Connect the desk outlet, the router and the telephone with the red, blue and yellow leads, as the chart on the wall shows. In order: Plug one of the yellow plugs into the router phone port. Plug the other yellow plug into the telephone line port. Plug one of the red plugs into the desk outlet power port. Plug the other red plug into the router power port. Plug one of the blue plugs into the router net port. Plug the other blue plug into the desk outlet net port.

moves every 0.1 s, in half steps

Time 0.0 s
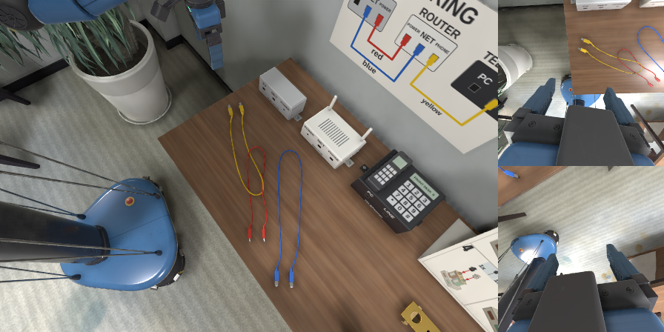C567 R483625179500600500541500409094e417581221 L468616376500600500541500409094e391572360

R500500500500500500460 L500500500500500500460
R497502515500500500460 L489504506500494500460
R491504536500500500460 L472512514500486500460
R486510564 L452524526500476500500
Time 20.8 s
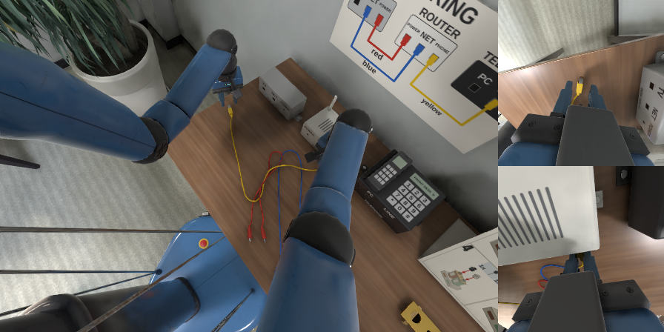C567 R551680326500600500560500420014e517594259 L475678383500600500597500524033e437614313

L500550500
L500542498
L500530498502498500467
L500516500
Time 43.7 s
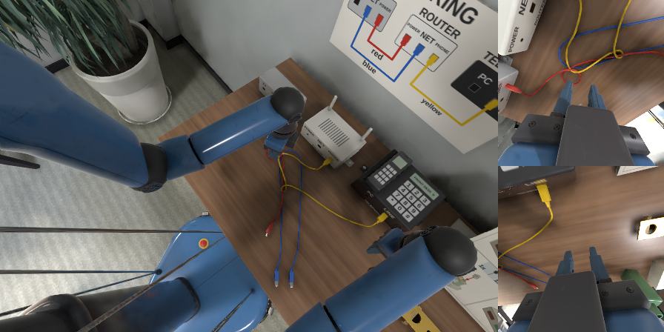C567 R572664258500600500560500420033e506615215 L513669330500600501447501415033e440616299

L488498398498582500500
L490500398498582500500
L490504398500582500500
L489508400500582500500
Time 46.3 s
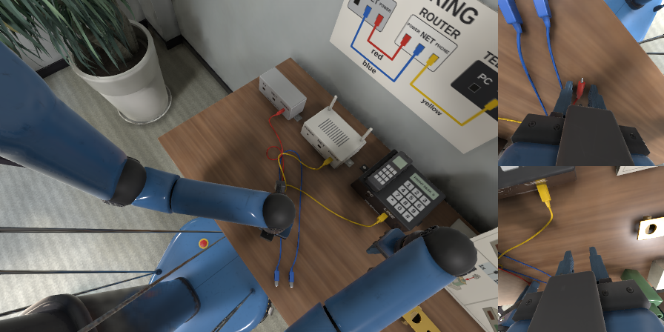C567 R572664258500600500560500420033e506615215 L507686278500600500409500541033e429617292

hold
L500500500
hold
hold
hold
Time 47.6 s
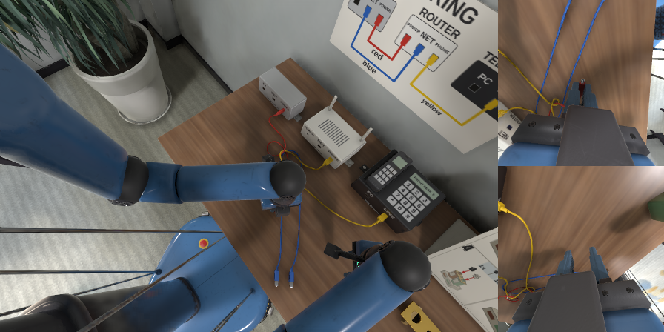C567 R553666252500600500478500402033e491617206 L512674294500600500402500479011e431617292

R433508481500586500500 L521496565500422500500
R435508478500586500500 L521496565500422500500
R435508478500586500500 L519496566502422500500
R433510481502586500500 L519496568502422500500
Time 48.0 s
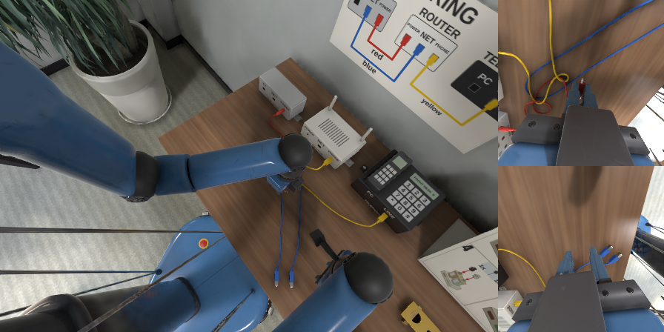C567 R538668247500600500424500436033e480616196 L516674308500600500431500427011e437616294

R433512481502586500500 L519496568500422500500
R435514478500586500500 L521496567500420500500
R437516480500582502500 L521496565502420500500
R448516484500566502500 L521496565502422500500
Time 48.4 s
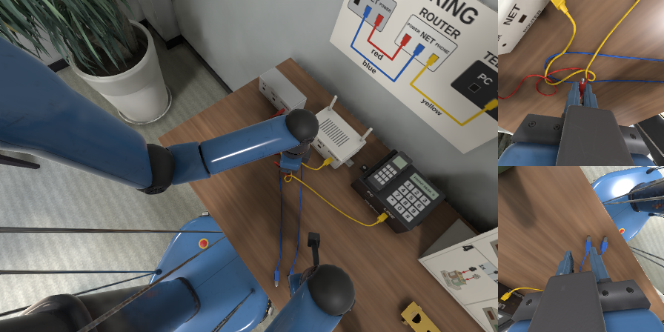C567 R524671243500600500400500492033e471613185 L521673323500600500485500401011e444615298

R463512489500548500500 L521496565500422500500
R481506496500526500500 L521496567500422500500
L523500567500424500500
L530514568500430500500
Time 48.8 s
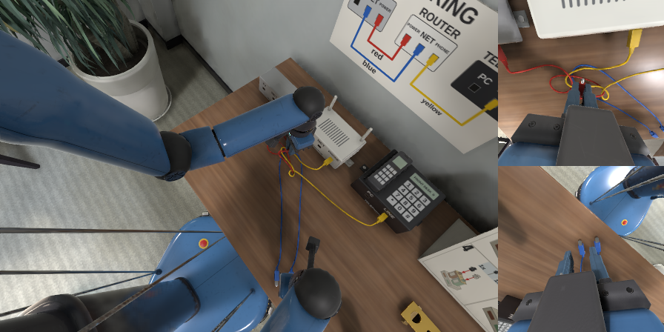C567 R521672242500600500400500509033e470611181 L526673338500600500542500409011e452612304

L535528564500442500500
L534528548502468500500
L530520529502490500500
R500498498 L519510513
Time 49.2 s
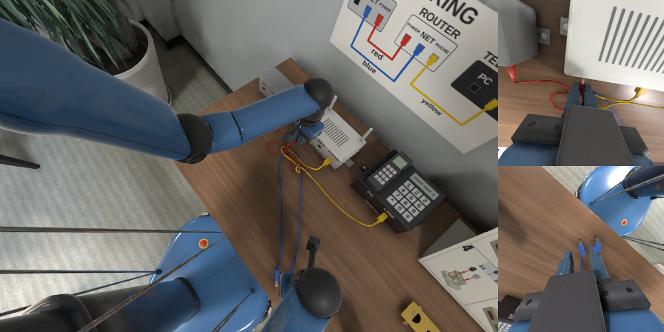C567 R521672242500600500400500508033e470611181 L533679347500600500560500420011e462607311

hold
hold
hold
hold
hold
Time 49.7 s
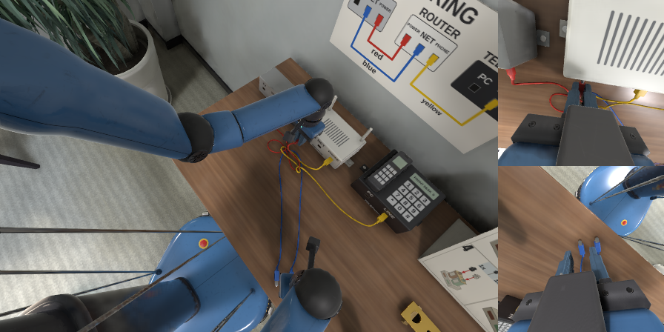C567 R521672242500600500400500508033e470611181 L533679347500600500560500420011e463607311

L500500502
L502498502502500498500
L505498503503500495500
L507500505
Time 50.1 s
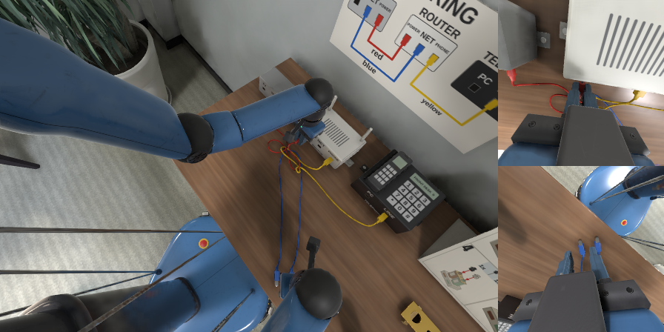C567 R521672242500600500400500508033e470611181 L534679347501600501560500420011e463607311

L510498508
L510498508
L509500506
L509500506
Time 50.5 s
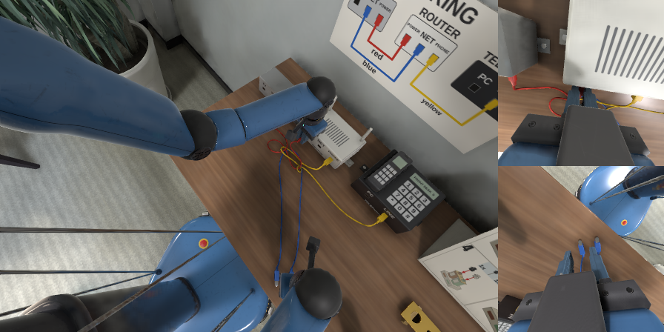C567 R521672242500600500400500508033e470611181 L536679349501600501560500420011e465606312

L510498508
L512498510
L514498511
L517498513
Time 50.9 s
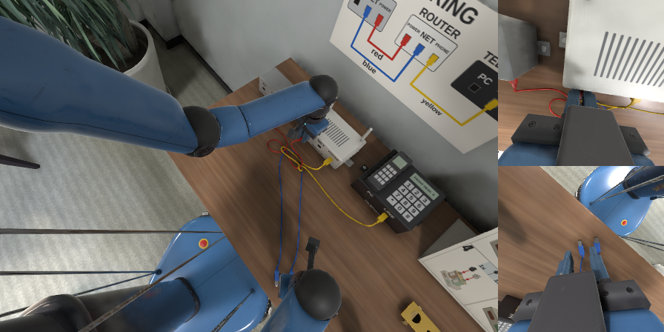C567 R520672242500600500400500508033e470611181 L537679349501600500560500420011e467604313

L519500515
L519500515
L502502502500500500500
L502500502502500498500
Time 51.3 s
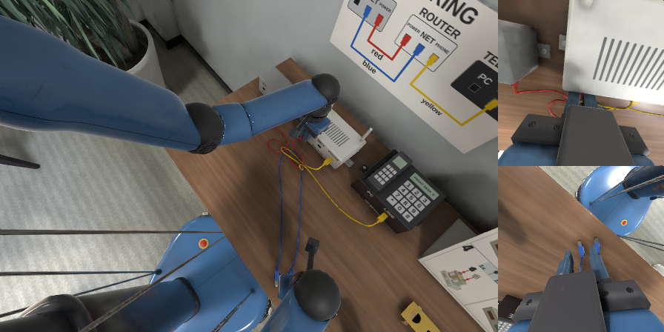C567 R520672242500600500400500508033e470611181 L537679350500600500560500420011e468603314

hold
hold
hold
hold
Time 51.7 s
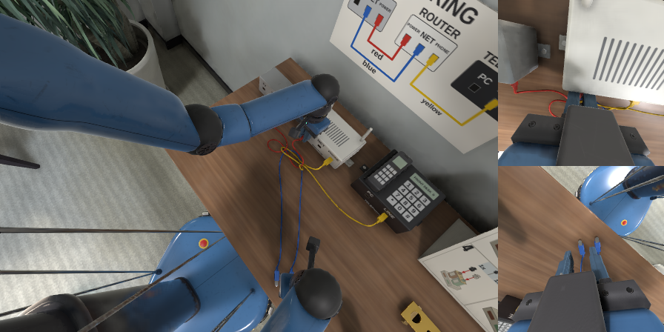C567 R521672242500600500400500508033e470611181 L537679350501600500560500420011e468604314

L500498502502500498500
L498498498
hold
hold
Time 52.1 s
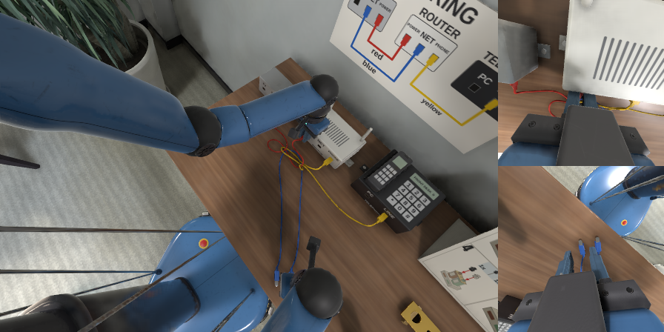C567 R521672242500600500400500508033e470611181 L537679350501600501560500420011e466605313

hold
R500514498 L498498498500500500522
R500532500
R500546500
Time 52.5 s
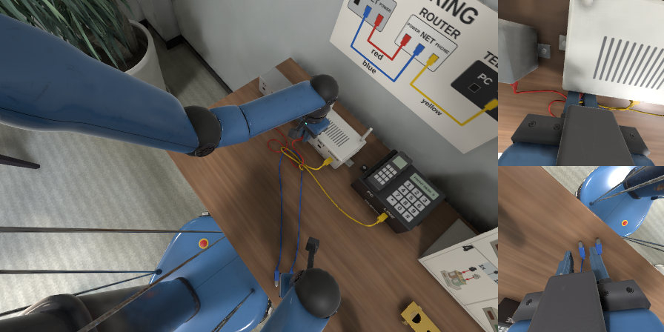C567 R521676242500600500400500508033e470611181 L537679350502600501560500420019e466605313

R500552500
R500544498
R500530498500498500467
R500516500
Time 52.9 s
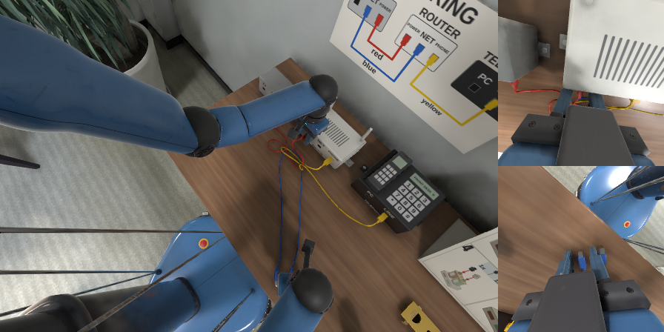C567 R521685242500600499400500508033e470612182 L537678350502600501560500420033e466605313

R500506502
R500502500
hold
hold
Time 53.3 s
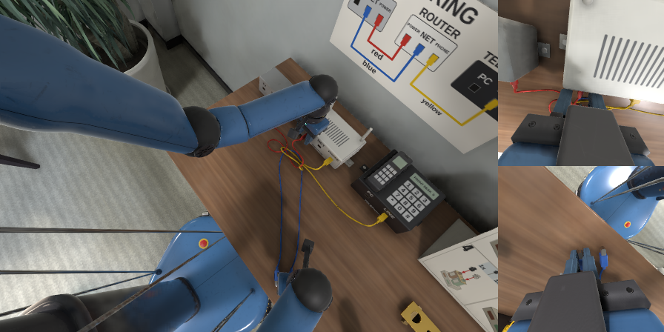C567 R521686242500600500400500508012e471612182 L537678350502600501560500420033e466605313

hold
hold
R500476500 L496480493500502498500
R501454506499494496500 L493460483497504496500
R508446521502474487500 L487454456488514492500
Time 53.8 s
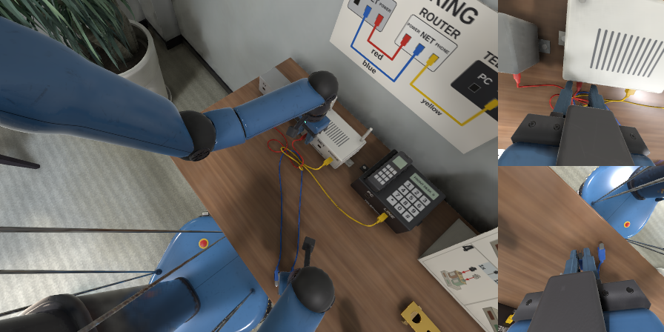C567 R521680243502600500400502503012e471611181 L536673347504600499558497418033e464606312

R515450536502456479500 L486460427477524486500
R519466547503448475500 L484472407468530484500
R520484551507446472500 L484482399464534485500
R521492553509444474500 L486488397463536487500
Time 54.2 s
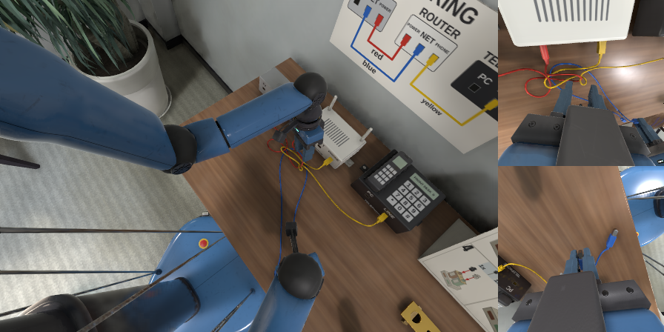C567 R525674253520598508409522465012e475612179 L533667327512596474536472411033e455611307

R521494553511444475500 L484490397463536489500
R519492553516444477500 L482488398461534489500
R515492554518444478500 L481488396460534492500
R513492555520444480500 L480488398460536496500
